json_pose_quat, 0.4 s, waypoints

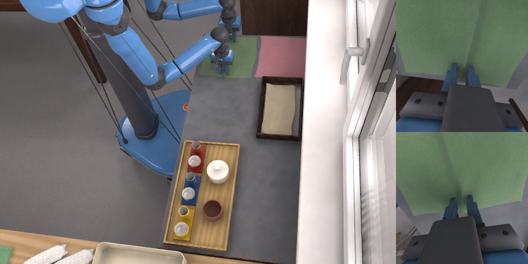R 360 34 13, 0 0 -100, 100 -4 0, 23. L 368 232 13, 0 0 -100, -100 4 0, 22. Base. Camera 645 -1162 1479, -20 50 -84, 98 16 -14
{"right": {"position": [0.360, 0.034, 0.013], "rotation": [0.000, -0.721, -0.693, 0.000], "gripper": 0.023}, "left": {"position": [0.368, 0.232, 0.013], "rotation": [0.000, -0.693, 0.721, -0.001], "gripper": 0.022}, "base": [0.000, 0.000, 0.000]}

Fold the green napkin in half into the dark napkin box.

{"right": {"position": [0.360, 0.033, 0.010], "rotation": [0.000, -0.720, -0.694, 0.000], "gripper": 0.015}, "left": {"position": [0.368, 0.233, 0.010], "gripper": 0.015}}
